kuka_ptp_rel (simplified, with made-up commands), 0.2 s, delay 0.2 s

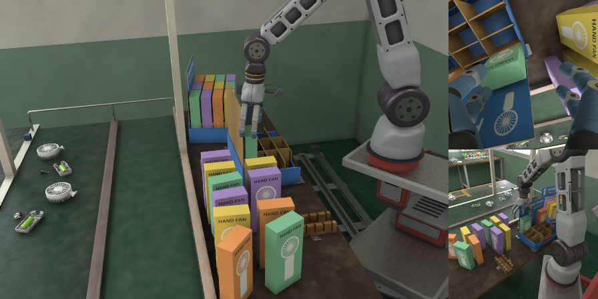R joints 49 13 120 0 42 -82, 593 -347 235, 6 -6 -100, 84 54 2, 98, tips 18 -57 146, 18 57 147, -18 57 146, -18 -57 146. Torso joints 381. Base. Camera 1546 492 834, -62 -63 -47, -70 72 -4

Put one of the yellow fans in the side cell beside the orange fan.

PTP_REL {A1 -2.49, A2 0.17, A3 -0.16, A4 -0.54, A5 0.86, A6 11.31}
